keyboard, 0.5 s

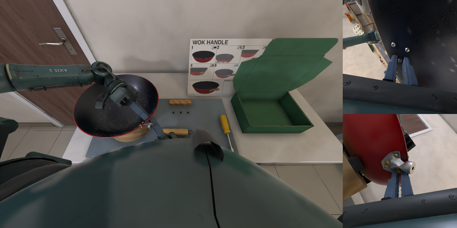R -71 398 245, -52 -55 65, 38 -84 -40, 7. L -97 380 257, 69 52 -50, -3 71 70, 13. Base. Head 12 55. Camera 1364, 0 82 57, 100 0 0

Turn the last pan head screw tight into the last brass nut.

R> x7 L> k14 q10 j10 x13
